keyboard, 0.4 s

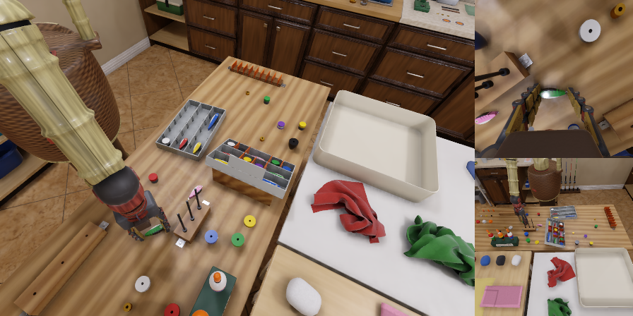R -224 686 225, 0 100 0, -85 0 -53, 60. Base. Camera 707, 4 81 59, 100 -5 0

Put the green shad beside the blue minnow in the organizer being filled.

> r13 x6
